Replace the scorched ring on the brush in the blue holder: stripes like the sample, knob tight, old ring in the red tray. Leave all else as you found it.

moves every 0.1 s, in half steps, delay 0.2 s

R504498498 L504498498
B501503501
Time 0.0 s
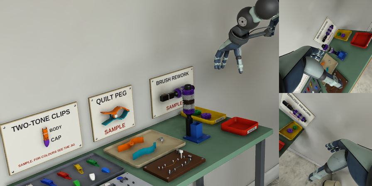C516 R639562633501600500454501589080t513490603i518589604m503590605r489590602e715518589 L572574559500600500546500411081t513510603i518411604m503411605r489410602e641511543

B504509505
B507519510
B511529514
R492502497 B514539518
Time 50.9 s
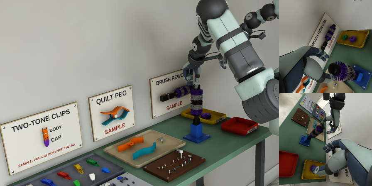C516 R590588627500600500402500480058t512504605i520574606m505574606r491534556e675523600 L547600607499600500531501405049t507495604i520433605m505433605r492466555e550521520

L475500519500534500500t501490500
L469498499501534498500t498490500
L473498479501534498500t496495500
L490498462500534500500
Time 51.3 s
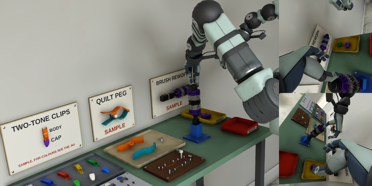C516 R591588628500600500402500480058t512504605i520574606m505574606r491534556e675523600 L546600615500600500504500400043t517488605i520433605m505433605r492466555e545526522

L505500453500534500500t494504500
L528500461500534500500t498505500
L544500474500534500500t501509500
L552498494498534499500t506511501
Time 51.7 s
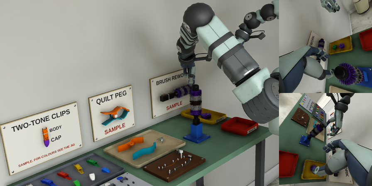C516 R590588627500600500402500480058t512504605i520574606m505574606r491534556e675523600 L544599609500600501483501402035t510480604i520433605m505433605r492466555e540526518

L549498509498536499500t510509501
L534498525498536499500t513502501
L516500533501532498500t515493501
L498500532501520498500t514487501
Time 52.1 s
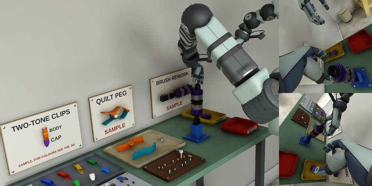C516 R590588627500600500402500480058t512504605i520574606m505574606r491534556e675523600 L551599608500600500459500409052t503498603i520433605m505433605r492466555e540526518

L486500524t510482500
L483500503t509479500
L483498479t507481499
L492498461t505486499
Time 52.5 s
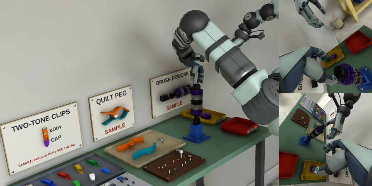C516 R590588627500600500402500480058t512504605i520574606m505574606r491534556e675523600 L549599613500600500445500416054t513499604i520433605m505433605r492466555e539531524

L506498458t503491499
L525498466t504498500
L541498479t507502500
L547498498t511503501
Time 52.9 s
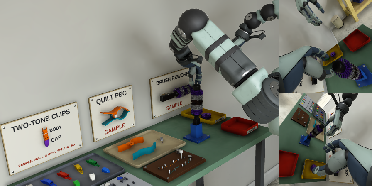C516 R590588628500600500402500480058t512504605i520574606m505574606r491534556e676523600 L547600608500600501445501416034t512479603i520433605m505433605r492466555e537529519

L544498517t514499500
L528498533t514492500
L504500541t507486499
L477502528t497498500
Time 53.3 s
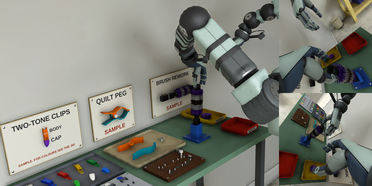C516 R590588627500600500402500480058t512504605i520574606m505574606r491534556e676523600 L553599607500600500445500416051t515497604i520433605m505433605r492466555e539528519

L463500509t493502501
L462498484t492504501
L471498471
L485498476
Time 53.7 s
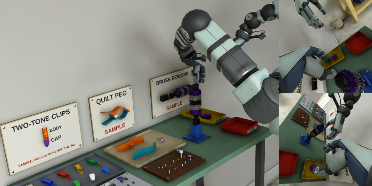C516 R590588628500600500402500480058t512504605i520574606m505574606r491534556e675523600 L550599614500600500446500416040t518485604i520433605m505433605r492466555e539531524

Lt499502500
Lt500503500
Lt501503500
Lt501503500
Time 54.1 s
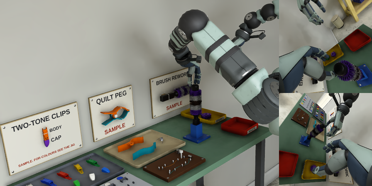C516 R590588627500600500402500480058t512504605i520574606m505574606r491534556e675523600 L546599610500600501446501416041t512487604i520433605m505433605r492466555e537530521

hold
L501498481t501497500i500503500m500503500
L503498456t501492500
L504498452t502482497i499508499m500508498r500500498e486488464
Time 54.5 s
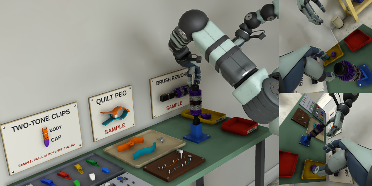C516 R590588627500600500402500480058t512504605i520574606m505574606r491534556e675523600 L546599610500600500446500416044t512490604i520433605m505433605r492466555e537530521

L504498469t505473493i499514498m500513497
Lt502504500i500499500m500499500r500500501
L500498500m500496502
L500498500t500513502i500494501m500495502
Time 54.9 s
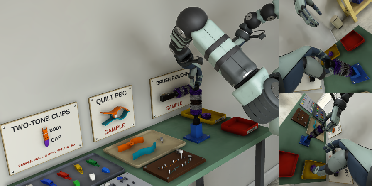C516 R590588627500600500402500480058t512504605i520574606m505574606r491534556e675523600 L547599603500600500446501416022t513475603i520441605m505440604r492466554e535528515

Lt500507501i500497500m500498501
Lt500502501
L504498498
L524500504t500502500i500497500m500497500
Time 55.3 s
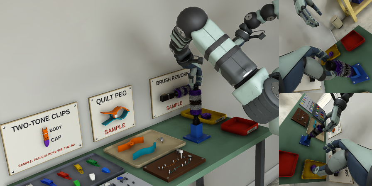C516 R590588628500600500402500480058t512504605i520574606m505574606r491534556e675523600 L547599603500600500446500416039t513487605i520435605m505435606r492466556e535528515

L543500515
L543500526i500498500
L528500533
L507500536
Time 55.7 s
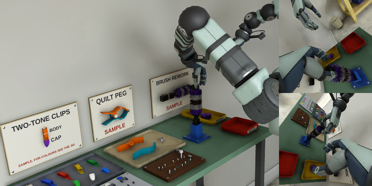C516 R590588627500600500402500480058t512504605i520574606m505574606r491534556e675523600 L552599605500600500446500416043t513489605i520433605m506433606r492466556e537527517

L488498533t499498500
L471498521t497498499
L459500506t495498499
L465500484t498500500
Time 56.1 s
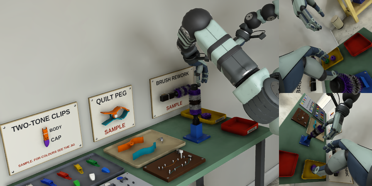C516 R591588627500600500402500480058t512504605i520574606m505574606r491534556e675523600 L553599613500600500446500416044t515489605i520433605m506433606r492466556e540530523

L478498468
L495496461t500501500
L511496462t501501500
L528498473t504502500
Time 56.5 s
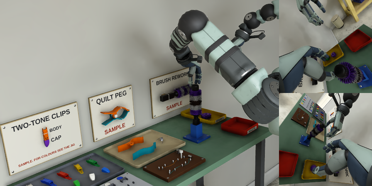C516 R590588627500600500402500480058t512504605i520574606m505574606r491534556e675523600 L547600610500600500446501416042t511487604i520433605m506433606r492466556e537531522

L541498486t508502501
L539498507t508500501
L532498524t508495500
L513498538t505491500
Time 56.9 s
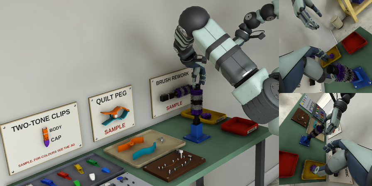C516 R590588627500600500402500480058t512504605i520574606m505574606r491534556e675523600 L552599606500600500446500416050t510495604i520433605m506433606r492466556e538528518

L493500536t501493500
L473500523t498496500
L462500503t496498500
L465498484t497501500
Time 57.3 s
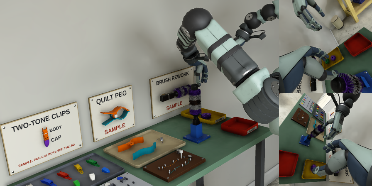C516 R591588628500600500402500480058t512504605i520574606m505574606r491534556e675523600 L553599613500600500446500416043t517488604i520433605m506433606r492466556e540530523

L474498468t497500500i500502500m500503499
L487498451t499498500i500501500m500502499
L499498441t501490499i500505500m500506499r500500498
L505498457t503482496i499509499m500509498
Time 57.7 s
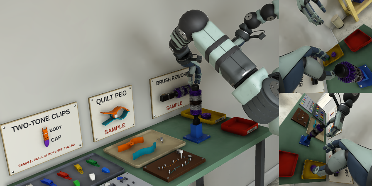C516 R590588627500600500402500480058t512504605i520574606m505574606r491534556e675523600 L547599610500600500446501416039t512485604i520434605m505434605r492466556e537530522

L505498479t504503500i500501500m500501500r499500500
Lt501508501r500500501
Lt501512501
Lt500506501m500498501
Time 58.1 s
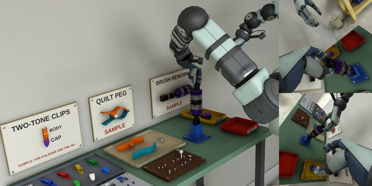C516 R590588627500600500402500480058t512504605i520574606m505574606r491534556e675523600 L547599603500600501446501416027t512478603i520438605m506439604r491466555e536527515

L502498497t500501500
hold
hold
L499498497500496500500t500496500i500503500m500504500
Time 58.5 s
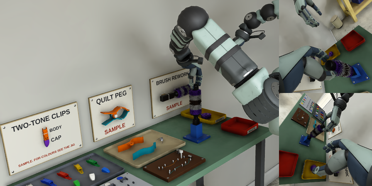C516 R590588627500600500402500480058t512504605i520574606m505574606r491534556e675523600 L547599603500600500446500416038t513487604i520436605m506436605r492466555e536527515

L499498497500494500500t500493500i500507500m500507500
L501498496500492500500t500490500i500510500m500510500
L501498496500490500500t500489500i500510500m500506500
L501498496500490500500t499500500i500505500
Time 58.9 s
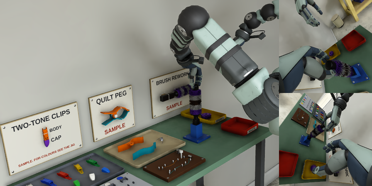C516 R590588627500600500402500480058t512504605i520574606m505574606r491534556e675523600 L547599603500600500448500414029t513482604i520440605m506440606r492466555e536527515

L501500498500484500500t500499500i500501500
L501500498500450500500t501495498i499502499m500505498r500500499e513486492
L501498498500412500500t502488497i499503499m499506498r500500497
L501498496499392502500
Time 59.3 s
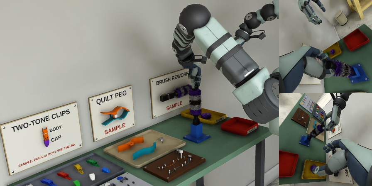C516 R590588627500600500402500480058t512504605i520574606m505574606r491534556e675523600 L547599603501600500459500409024t512481605i520445606m506443606r492466555e537526514

L501496496501396503500i500505499m499506498
L501486498502434501500r500500498
L501476498502474501500r500500498
L498472496500494500500r500500498
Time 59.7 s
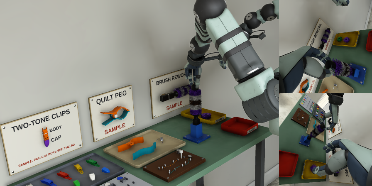C516 R590588627500600500402500480058t512504605i520574606m505574606r491534556e675523600 L547599603500600500527500404022t513479604i520445605m505444606r492466552e548519514

L496470495
L501480496r500500498
L504490498
hold
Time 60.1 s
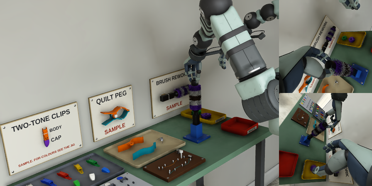C516 R590588627500600500402500480058t512504605i520574606m505574606r491534556e675523600 L547593603500600501533501405022t513479604i521445605m505444606r492466550e552517514

Lr500499498
hold
hold
L498498496
Li498505498r500499499
